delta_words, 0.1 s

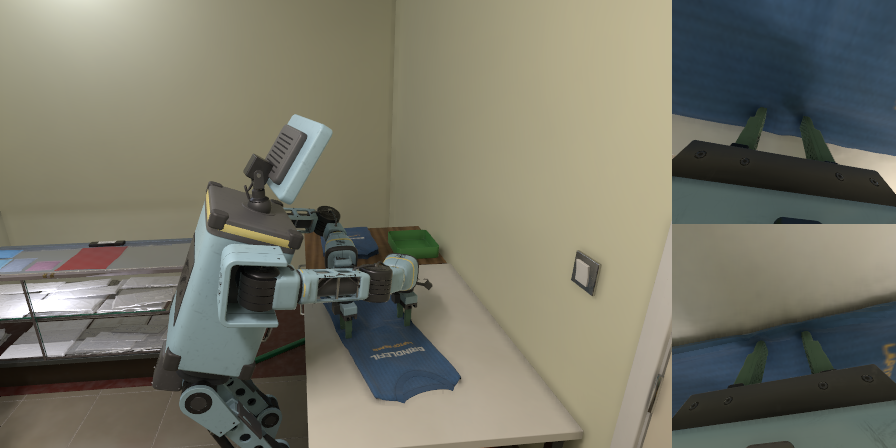R 233 859 1338, 0 100 1, 29 0 -96, 48. L 22 859 1268, 1 100 -1, 29 -1 -96, 48. Base. Camera 875, 0 34 94, 100 1 0

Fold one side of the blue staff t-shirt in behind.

R down 2 tipaway 0 close 4 L left 1 down 2 close 3
